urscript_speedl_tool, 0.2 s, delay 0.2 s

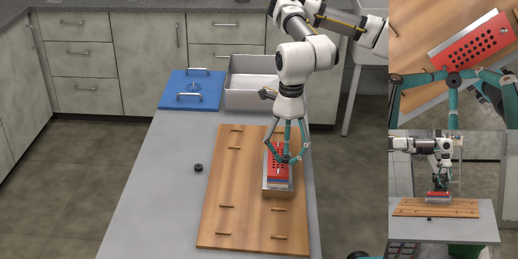R 212 760 978, 0 100 0, 95 0 32, 21, tips 0 -16 199, 14 9 199, -15 9 199. Camera 889, -2 56 83, 100 4 0

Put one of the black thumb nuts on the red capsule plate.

speedl(in_tool([0.013, -0.022, 0.023, 0.00, -0.01, -1.35]), a=5)
rq_move(246)
set_thumb([0.000, 0.000, 0.000])
set_index([0.000, 0.000, 0.000])
set_middle([0.000, 0.000, 0.000])
